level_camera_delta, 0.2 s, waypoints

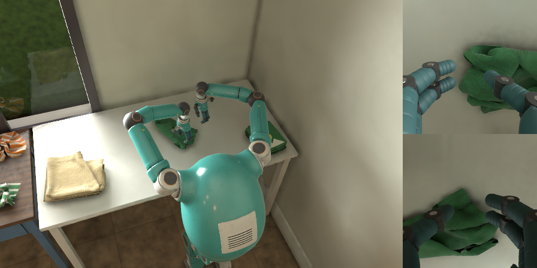R 51 1481 1398, 1 100 -1, 59 -1 -81, 37, tips 0 -28 145, 12 26 147, -12 27 147. L -48 1500 1256, 0 100 0, -72 0 69, 33, tips 0 26 145, 12 -24 147, -12 -25 147. Base. Camera 1608, 3 76 65, 100 -4 0

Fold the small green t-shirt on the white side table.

R482525499500502500501t500499500i500500500m500500500 L501520501500500500501t500500500i500500500m500500501 B500500500
